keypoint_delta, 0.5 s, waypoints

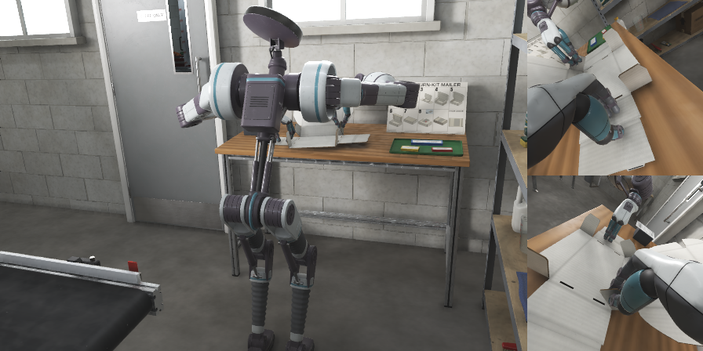R 392 608 2560, 1 100 -1, -94 2 34, 0, tips 22 47 152, 31 64 153, 6 65 154. L 74 675 2570, 3 100 -1, -97 3 24, 28, tips 21 -33 153, 30 -82 155, 6 -82 154. Base. Camera 1519, -2 33 95, 100 5 0

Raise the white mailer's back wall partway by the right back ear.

R405420532580476474582490474t504524491i498487495m501490495 L499505500506500499497500501t500500500m500500500 B500500500
